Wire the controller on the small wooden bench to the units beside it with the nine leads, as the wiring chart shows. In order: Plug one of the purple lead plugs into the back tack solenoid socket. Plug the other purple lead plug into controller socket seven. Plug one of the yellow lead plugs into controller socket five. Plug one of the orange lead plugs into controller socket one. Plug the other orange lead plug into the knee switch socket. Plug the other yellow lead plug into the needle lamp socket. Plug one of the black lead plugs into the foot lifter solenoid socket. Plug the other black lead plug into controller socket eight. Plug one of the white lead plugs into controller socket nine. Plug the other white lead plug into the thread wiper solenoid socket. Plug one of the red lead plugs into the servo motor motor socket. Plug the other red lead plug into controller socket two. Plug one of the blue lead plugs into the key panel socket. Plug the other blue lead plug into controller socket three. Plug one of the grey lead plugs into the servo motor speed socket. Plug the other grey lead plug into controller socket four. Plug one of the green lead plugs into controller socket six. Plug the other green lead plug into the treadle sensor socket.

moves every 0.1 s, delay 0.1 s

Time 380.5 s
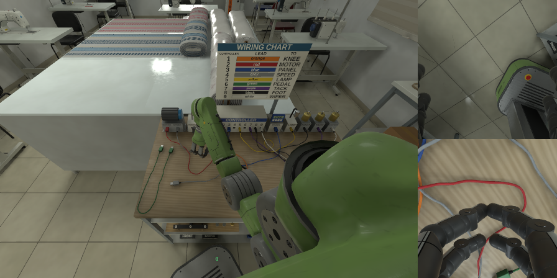C549 R492656366493599492439489422000t519494647i518506648m482509645r482490645e523612300 L358672228500600500561500579126t518574647i518426647m482426647r482574647e431632221 E470550

R537497525501526500500
R538499524500525500500
R539500524499524500500t500504498
R539502522499522500500
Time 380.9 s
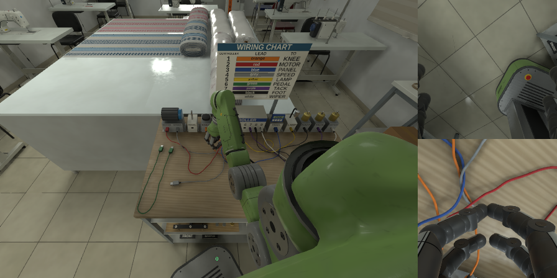C549 R508655378490599494413489451000t519494647i518506647m482509645r482491645e528613307 L358672228500600500561500579126t518574647i518426647m482426647r482574647e431632221 E470550

R539503520498520499500t500503498
R539506517498518499500i500495497
R539508516498517499500
R534510517498514499500
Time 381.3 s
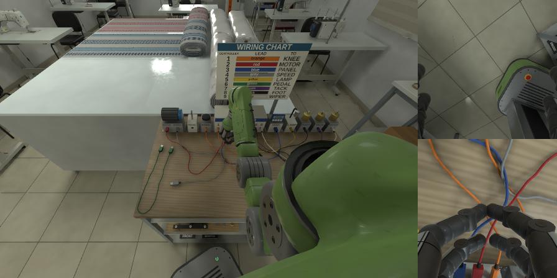C549 R525658386489599494403488480000t519494647i518506647m482509645r482491645e534613315 L358672228500600500561500579126t518574647i518426647m482426647r482574647e431632220 E470550

R527512518498511500500t500503498
R519514519499507500500
R511514519500503500500
R505511516
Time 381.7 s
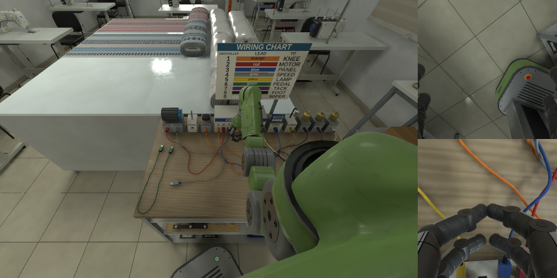C549 R536664395488599491401487495000t519494646i518506646m482509645r482491645e539612323 L358672228500600500561500579126t518574647i518426647m482426647r482574647e431632220 E470550

R502508512
R500504508t500499500i500501501m500499502r500501502
R500501504
Rm500498501r500502501
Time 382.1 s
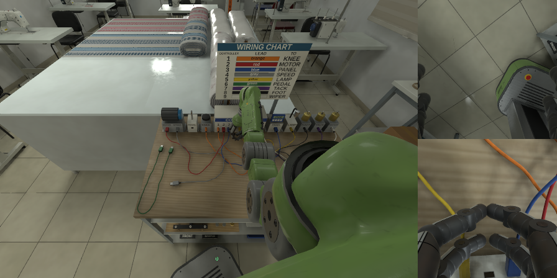C549 R537667400488599492401487495000t519493646i518507647m482509646r482491646e540611328 L358672228500600499561500579126t518574647i518426647m482426647r482574647e431632220 E470550

Rm500496500r500504500
Rt500498500i500499499m500499500r500501500
Rt500509495i500484491m500485493r500515493
Rt500520488i500470480m500471482r500529482
R500499499t500526483i500463472m500463473r500537473
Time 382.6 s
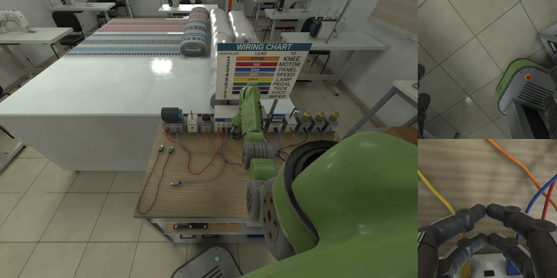C549 R537667401488599492401488494000t519492646i518505646m482506646r482493646e540611329 L358672228500600499561501579126t518574647i518426647m482426647r482574647e431632220 E470550

R499498499t500519488i500472481m500472481r500528481
R499498498t500512493i500481489m500481489r500519489
Rt500505497i500491495m500491495r500509495
Rt500498500i500501500m500501499r500499499
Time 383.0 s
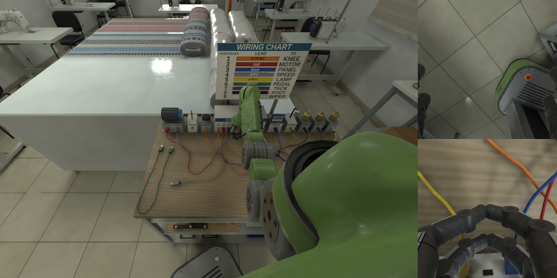C549 R536667400488599492401488494000t519494644i518504645m482505645r482495645e539611328 L358672228500600499561501579126t518574647i518426647m482426647r482574647e431632220 E470550

Rt500498500
hold
R500497498t500499500i500501500m500501500r500499500
R499494495t500493501i500509501m500507501r500493501
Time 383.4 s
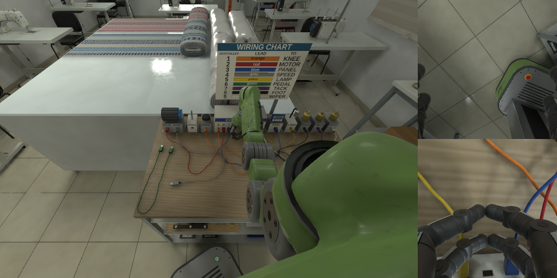C549 R536667400488599492401488494000t519491645i518505645m482507645r482493645e539611328 L358672228500600499561501579126t518574647i518426647m482426647r482574647e431632220 E470550

R498490491t500488501i500516502m500514502r500486502
R496484486t500487501i500517501m500515501r500485501
R491481480500497500500t500492501i500511501m500510501r500490501
R485483475500492500500t500497500
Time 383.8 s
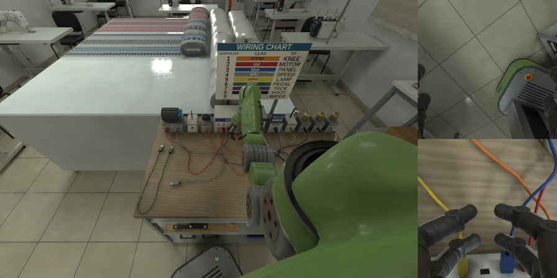C549 R535662397488599493401488494022t519480646i518518647m482518646r482482646e539612325 L358672228500600499561501579126t518574647i518426647m482426647r482574647e431632220 E470550

R478487471500485500500i500501500m500501500r500499500
R470493468500479500500t500501500
R465499466500475501500i500499500r500501500
R463502465500473501500
